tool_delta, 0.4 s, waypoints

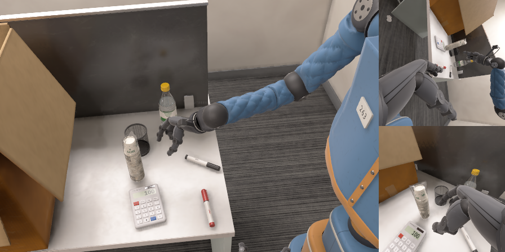R -110 833 777, -48 84 -24, -42 2 91, 31, tips 17 15 124, 27 81 125, 6 44 75, -13 40 67. L 153 894 446, 28 -11 95, 85 -43 -30, 96, tips 17 13 122, 29 -106 124, 6 -107 125, -18 -107 121. Camera 1004, -3 70 72, 100 5 0

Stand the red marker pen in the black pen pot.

R464472514522496471497t500501500i500494500m500500500r500500499 L500500500500500500500
